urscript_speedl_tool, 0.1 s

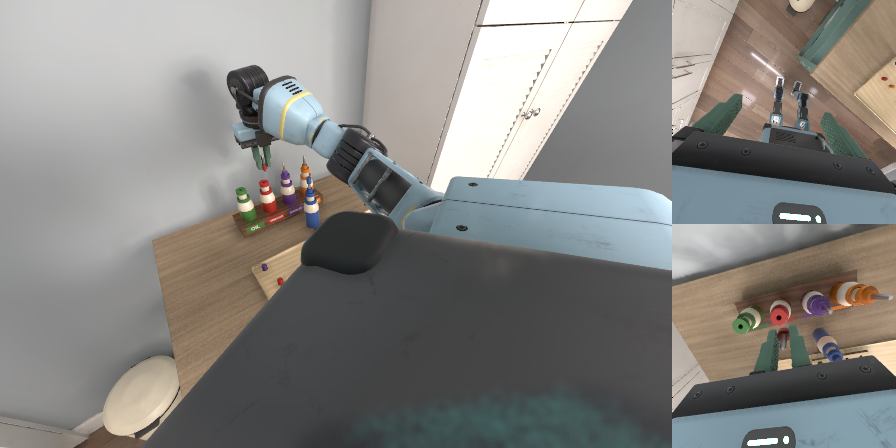R -213 327 630, -7 99 11, 81 -1 59, 16. L -319 147 -52, 0 100 0, 50 0 87, 110. Base. Head -60 42. Camera 1421, 0 67 74, 100 0 0

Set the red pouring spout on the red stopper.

speedl(in_tool([0.018, -0.028, 0.030, 0.00, 0.00, 0.00]), a=5) # right
rq_move(254) # right
speedl(in_tool([0.000, 0.000, 0.000, 0.00, 0.00, 0.00]), a=5) # left
rq_move(0) # left
set_base([0.000, 0.000, 0.00])
set_head([0.00, 0.00])
